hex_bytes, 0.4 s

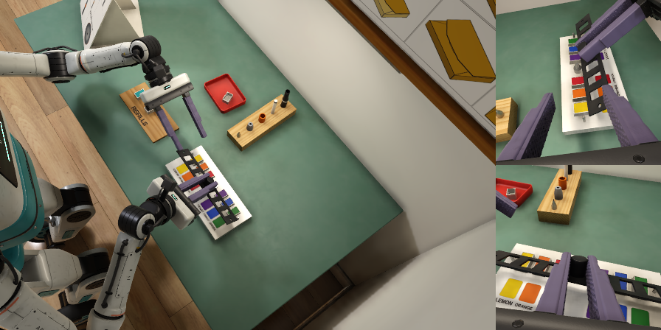R -11 1007 423, 58 54 61, 69 8 -72, 21. L -64 985 536, 46 58 -67, -82 0 -57, 64. Camera 1080, 8 90 43, 100 -9 0

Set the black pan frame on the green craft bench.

52D78E56D800800800E978008018008008008007FE
